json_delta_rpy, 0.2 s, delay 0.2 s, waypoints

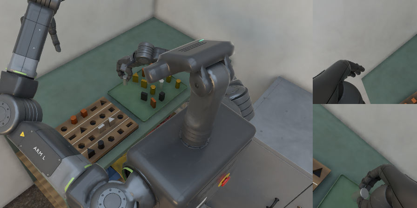R 549 -246 121, 1 0 -100, 100 7 1, 16, tips 15 31 124, 23 61 125, 6 62 125, -10 42 56, -22 42 51. L 565 50 454, 0 0 -100, -100 0 0, 96, tips 15 12 123, 21 -106 124, 4 -106 125, -13 -107 122, -28 -104 102. Base. Camera -172 323 992, 44 -49 -75, -69 -72 7

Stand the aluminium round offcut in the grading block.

{"right": {"position": {"x": -60.2, "y": 67.7, "z": -0.3}, "rotation": {"roll": 0.1, "pitch": 0.3, "yaw": 0.0}, "grip": 0.01, "thumb": {"thumb_x": 1.0, "thumb_y": 13.1, "thumb_z": -4.0}, "index": {"index_x": -1.0, "index_y": -6.7, "index_z": -2.2}, "middle": {"middle_x": 0.1, "middle_y": -8.5, "middle_z": -3.3}, "ring": {"ring_x": -0.2, "ring_y": 0.1, "ring_z": -0.1}, "little": {"little_x": 0.6, "little_y": -0.6, "little_z": 0.4}}, "left": {"position": {"x": 0.1, "y": 0.5, "z": -0.2}, "rotation": {"roll": 0.1, "pitch": 0.0, "yaw": 0.1}}, "base": {"forward": -0.2, "left": 0.1, "turn_left": 0.0}}
